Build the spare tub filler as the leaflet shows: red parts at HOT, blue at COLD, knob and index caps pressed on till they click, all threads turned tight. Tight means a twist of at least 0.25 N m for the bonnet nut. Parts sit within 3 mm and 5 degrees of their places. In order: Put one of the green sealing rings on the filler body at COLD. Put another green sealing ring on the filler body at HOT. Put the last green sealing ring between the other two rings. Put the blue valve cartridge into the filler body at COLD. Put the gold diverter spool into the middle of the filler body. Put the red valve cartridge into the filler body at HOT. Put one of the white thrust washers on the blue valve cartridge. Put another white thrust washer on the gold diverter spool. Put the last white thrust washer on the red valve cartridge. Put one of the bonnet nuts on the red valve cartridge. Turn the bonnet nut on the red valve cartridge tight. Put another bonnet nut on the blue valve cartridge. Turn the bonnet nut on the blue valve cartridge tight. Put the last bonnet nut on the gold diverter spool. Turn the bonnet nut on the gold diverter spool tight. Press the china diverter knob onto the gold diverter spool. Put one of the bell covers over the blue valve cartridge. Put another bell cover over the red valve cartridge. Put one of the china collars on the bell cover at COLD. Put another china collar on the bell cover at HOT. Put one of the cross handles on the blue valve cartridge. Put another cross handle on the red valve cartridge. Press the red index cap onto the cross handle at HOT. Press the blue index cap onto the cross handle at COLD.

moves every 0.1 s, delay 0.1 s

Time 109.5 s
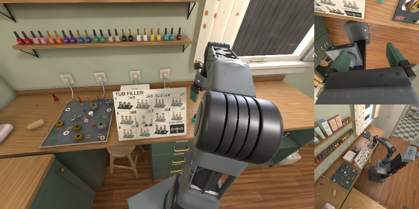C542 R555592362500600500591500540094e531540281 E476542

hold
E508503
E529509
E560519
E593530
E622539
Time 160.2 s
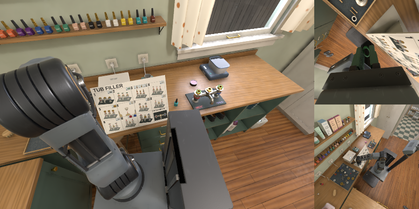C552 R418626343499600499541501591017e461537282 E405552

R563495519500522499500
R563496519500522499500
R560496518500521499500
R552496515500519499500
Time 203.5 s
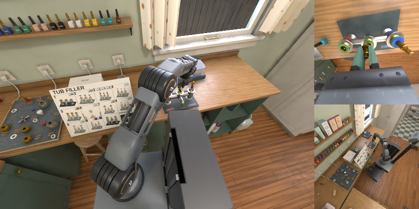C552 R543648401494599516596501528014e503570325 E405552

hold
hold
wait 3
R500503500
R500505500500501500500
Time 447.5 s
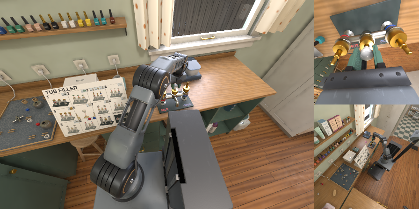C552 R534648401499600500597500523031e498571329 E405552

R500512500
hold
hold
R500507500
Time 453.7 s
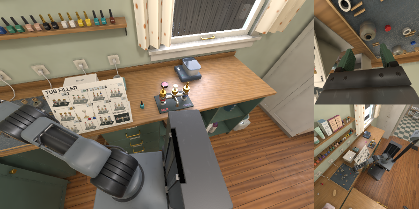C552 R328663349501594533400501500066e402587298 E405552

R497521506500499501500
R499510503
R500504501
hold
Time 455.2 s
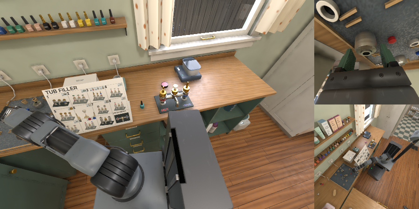C552 R327677352500594533400501498066e399600301 E405552

hold
hold
R501500500500500500460
R500500500500500500460
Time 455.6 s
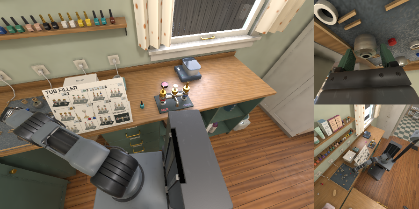C552 R326678352500594534400500498066e399602301 E405552

R500500500500500500460
R500500500500500500460
R500500500500500500460
R500500500500500500490
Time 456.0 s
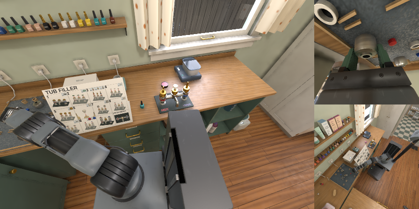C552 R326678352500594534400500498053e399601301 E405552

R500500500500500500490
R500500500500500500490
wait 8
R500490500
R500479500
R502465498
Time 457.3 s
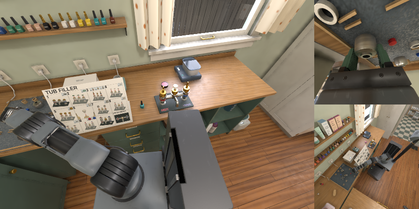C552 R327678352500594533400501498052e399601301 E405552

R504456495
R507450491
R511450485
R518451477
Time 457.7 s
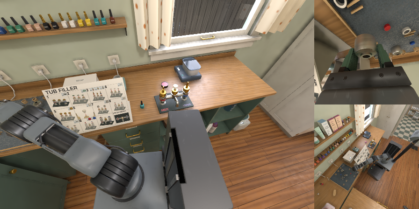C552 R328659349499594534400500498052e402587299 E405552

R526454471
R537460470500503499500
R547468473500506499500
R556477484500509499500
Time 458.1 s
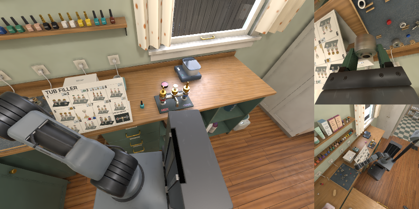C552 R339640338500594534400500499052e413564292 E405552

R562483495500512499500
R565488504499514499500
R566492510499516500500
R566495513500516499500
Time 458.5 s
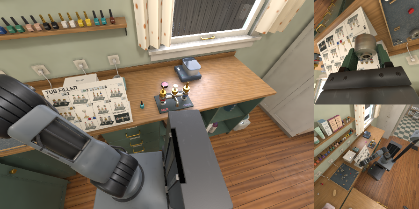C552 R360632334505594534401500513052e431548287 E405552

R565497515500516499500
R564497517500517499500
R564497517500517499500
R565497517500517499500
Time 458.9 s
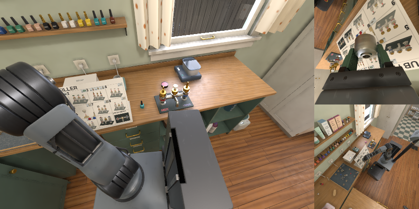C552 R391630340513594531407500538052e447541285 E405552

R565498517500517500500
R564498517500516500500
R564497517500516499500
R564497517500516499500
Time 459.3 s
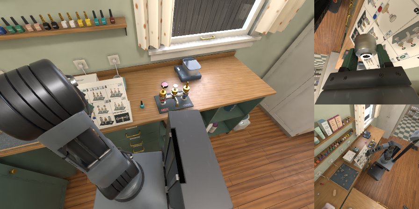C552 R419629347520594527419500559052e459537281 E405552

R565498518500517499500
R564498518500516499500
R563498519500515499500
R563499520500515499500
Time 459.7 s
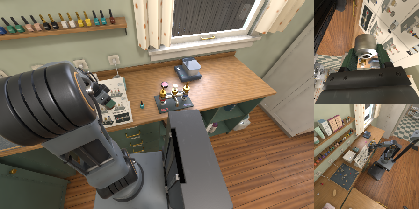C552 R446628354526594521435501576052e465536279 E405552

R563500521500514499500
R563500521500513499500
R563500522501513499500
R563500523501513499500
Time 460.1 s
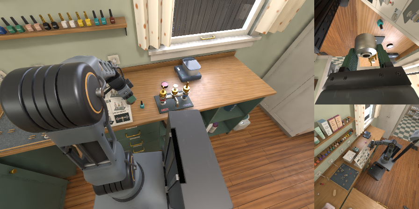C552 R469628361529594516450501586052e468537282 E405552

R562501524500512499500
R562502525500511499500
R562502525500511499500
R562502526501511499500
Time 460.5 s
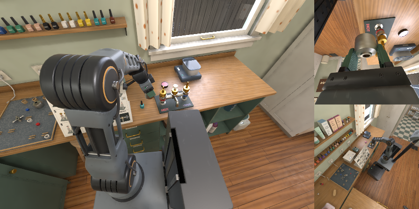C552 R495628370531594510466501594052e473540293 E405552

R562502526501511500500
R562502525500511500500
R562502525500511499500
R560503525500511499500
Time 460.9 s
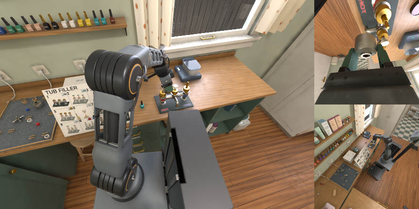C552 R524629382532594505484501599052e482546307 E405552

R558503524501510499500
R551503521501508499500
R542502517500507499500
R529502512500505499500
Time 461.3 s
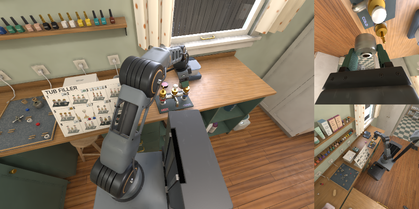C552 R548630392533594500498501600052e494559319 E405552

R519502508501503500500
R509500504501502500500
hold
hold
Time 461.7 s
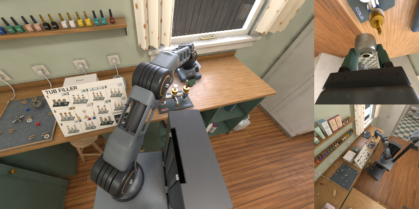C552 R557631395533594498503500600052e499566324 E405552

hold
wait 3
R500503507
R501505514
R500507520
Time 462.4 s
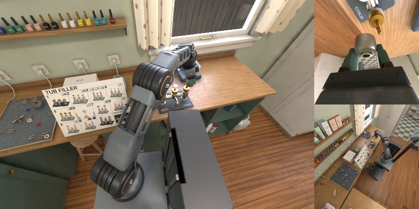C552 R557631397534594498504500600052e500567325 E405552

R500508521
R500512517
R500516511
R500519504
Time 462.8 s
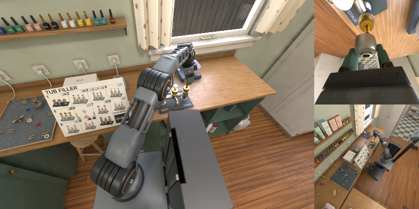C552 R557635405533594498504501600052e501577331 E405552

R500521501
R500522500500499500500
R500520500500497500500
R500515500500490500500
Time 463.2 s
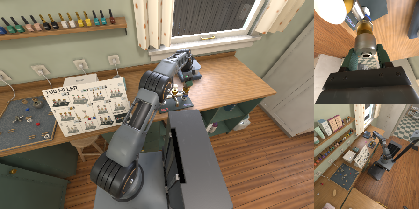C552 R557644406534594498503501600052e502581333 E405552

R500509501500482500500
R500505501500478500500
R499505501500479500500
R499505501500482500500
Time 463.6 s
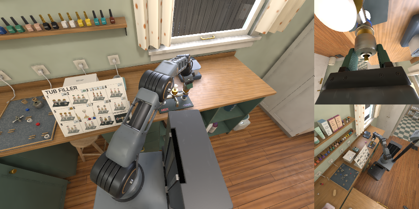C552 R557649406533594506481501598052e502578331 E405552

R499503502500486500500
R500501501500492500500
R500500500
hold
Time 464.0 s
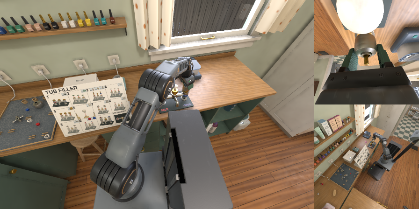C552 R557650407531594512461501592052e502576330 E405552

hold
R500505500
R500510500
R499512500
R499510499500500500513
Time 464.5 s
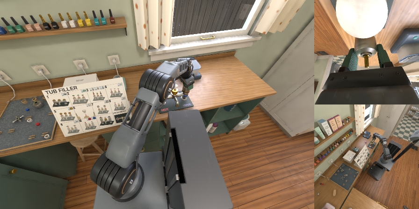C552 R557653407531594513461501592052e503577330 E405552

hold
R500503500
hold
hold
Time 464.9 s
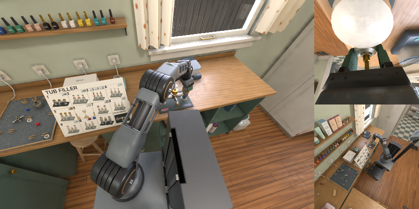C552 R557655407531594513461501592055e503578331 E405552

hold
hold
hold
R500490500
R500478500
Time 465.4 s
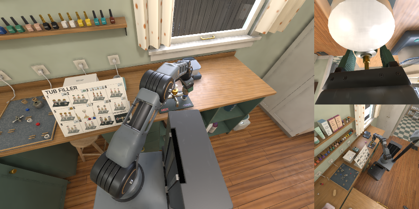C552 R557655407531594513461501592065e503578331 E405552

R500465500
R497460500
R482463501500501500500
R465469502
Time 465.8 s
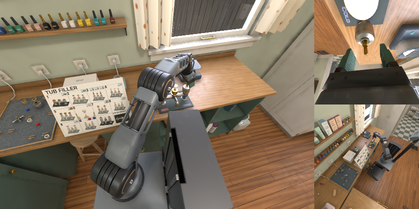C552 R557642407531594513461501592065e501573329 E405552

R450473504500501500500
R443473505
R441473505500501500500
R441473505500502500500
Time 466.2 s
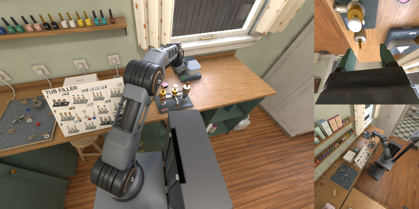C552 R541631408531594513462500592065e491563325 E405552

R440473504
R440473504499501501500
R440473505499501501500
R443475505
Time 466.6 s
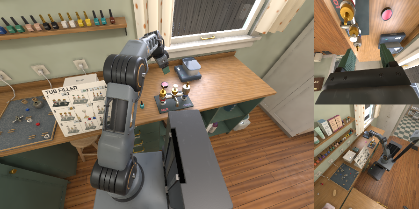C552 R512618411532594512464500593065e480557323 E405552

R450478504500501500500
R460482503
R472487503500501500500
R482492502
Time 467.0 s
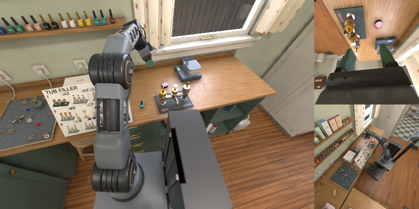C552 R491608413532594511465501594065e471556322 E405552

R491496501
hold
hold
hold
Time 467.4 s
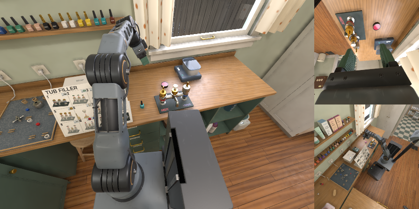C552 R486606413532594511466501594065e469556323 E405552

hold
R501500500
B505500501
B514500500
B524500500
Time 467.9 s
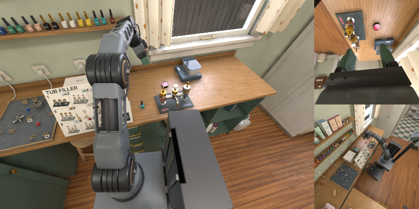C552 R486606413532594511466501594065e469556323 E405552

B533500499
B542500499
B550500499
B557500499
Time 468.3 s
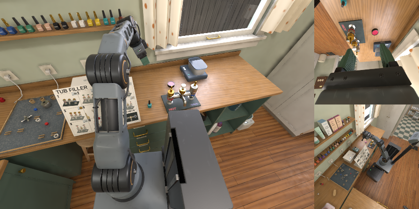C552 R486606413532594511466501594065e472556323 E405552

B562500499
B567500499
B569500498
B570500498
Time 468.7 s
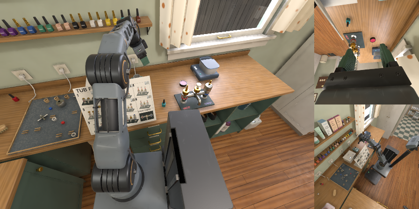C552 R486606413532594511466501594065e473556323 E405552

B569500498
B567500499
B563500499
B559500499
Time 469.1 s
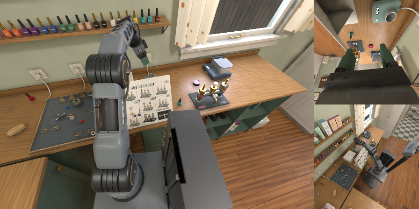C552 R486606413532594511466501594065e473556323 E405552

B553500499
B545500499
B536500499
B527500499
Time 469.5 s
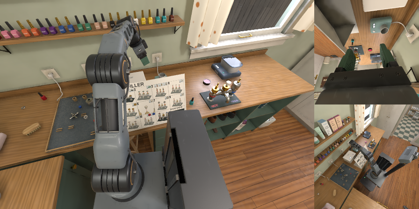C552 R486606413532594511466501594065e470557323 E405552

B517500499
hold
hold
hold
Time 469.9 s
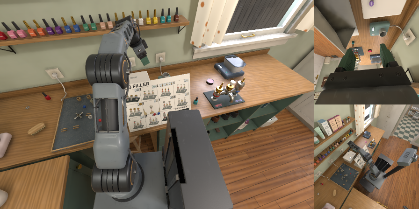C552 R486606413532594511466501594065e470556323 E405552

hold
hold
hold
R491505501
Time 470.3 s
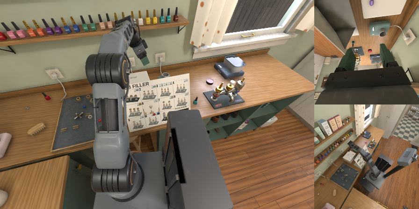C552 R486606413532594511466501594065e469556323 E405552

R480511503
R466520503
R455528501500501500500
R448533497
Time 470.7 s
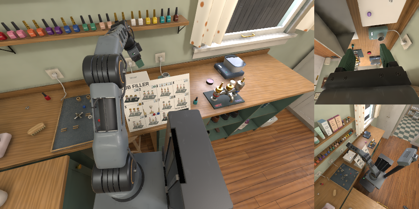C552 R476612414532594511466501594065e466558324 E405552

R445535494500501500500
R445537491
R445537490500501500500
R445536489
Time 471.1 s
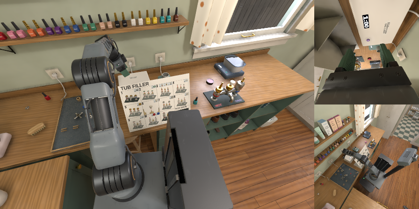C552 R452628411533594510467501594065e457561326 E405552

R444535488500501501500
R444535487500501501500
R444534488
R444534488
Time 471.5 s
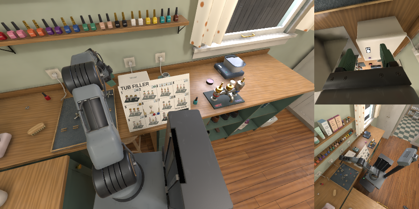C552 R432641407533594510469501595065e445567328 E405552

R444534487500501500500
R445534487
R447534488
R456532490
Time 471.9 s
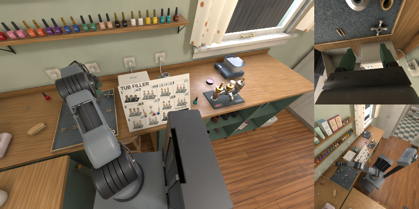C552 R405657401534594509470501595065e432579329 E405552

R466529492500501501500
R479523496
R490517498
R497508499
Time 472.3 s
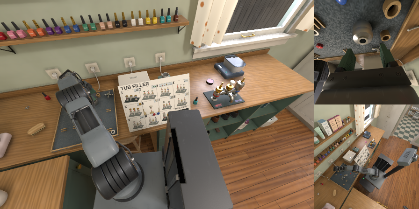C552 R392669398533594509471501596065e424593330 E405552

R500502500
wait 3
R500500500
hold
hold
R499504497
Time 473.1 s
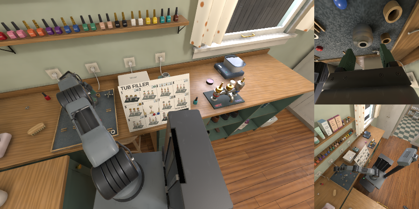C552 R392670398533594509471501596065e423595330 E405552

R499509495
R499513495
R499514498
R500512500
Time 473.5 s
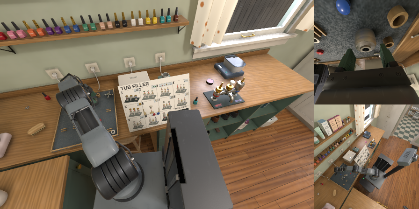C552 R391674397533594509471501596065e423595330 E405552

R500510500
hold
hold
R500500500
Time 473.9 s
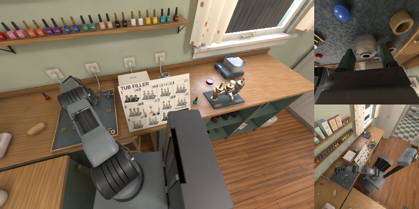C552 R391678397533594509471501596065e422598330 E405552

R500500500500500500460
R500500500500500500460
R500500500500500500460
hold
R500500500500500500460
R500500500500500500460
R500500500500500500490
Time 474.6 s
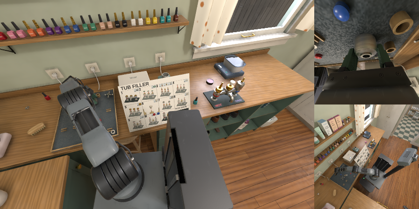C552 R391678397533594509471501596053e422598330 E405552

R500500500500500500490
R500500500500500500490
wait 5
R503491500
R508481502500502500500
R521470506500506500500
R533464509500510500500
